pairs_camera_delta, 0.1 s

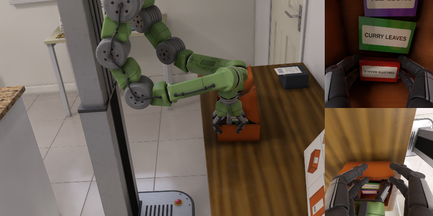R 254 73 1388, 14 68 72, -99 4 15, 49, tips 18 -33 147, 18 33 147, -18 32 146, -18 -33 147. L 303 82 1486, 10 86 50, 98 -1 -19, 83, tips 19 51 147, 18 -48 147, -18 -49 146, -18 51 147. Base. Camera 849, -11 -87 -49

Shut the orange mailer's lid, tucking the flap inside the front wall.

R: position x=-1 y=+8 z=+5 rotation rx=-1.0 ry=-0.1 rz=+0.5 grip=+1 thumb thumb_x=+0 thumb_y=+1 thumb_z=+0 index index_x=+0 index_y=+0 index_z=+0 middle middle_x=+0 middle_y=-4 middle_z=+1 ring ring_x=+0 ring_y=+5 ring_z=+0 | L: position x=+3 y=+1 z=+5 rotation rx=-0.2 ry=-0.3 rz=+0.5 grip=-15 thumb thumb_x=+0 thumb_y=-7 thumb_z=+0 index index_x=+0 index_y=+12 index_z=+0 middle middle_x=+0 middle_y=+14 middle_z=+0 ring ring_x=+0 ring_y=-16 ring_z=+0 | base forward=+0 left=+0 turn_left=+0.0
